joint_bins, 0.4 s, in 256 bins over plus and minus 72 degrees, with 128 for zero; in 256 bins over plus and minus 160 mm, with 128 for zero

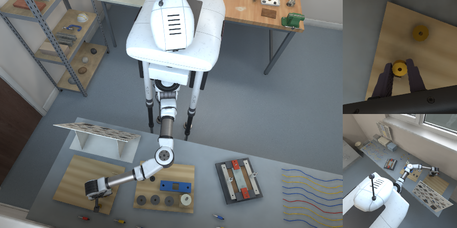R joints -17 85 94 77 94 85 -91, 800 -222 45, 0 0 -100, 51 -86 -1, 24. Torso joints 674. Base. Camera 888 141 1284, -48 -8 -87, -22 98 3

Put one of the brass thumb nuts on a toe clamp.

127 131 126 130 126 131 128 0 128 128 128 128
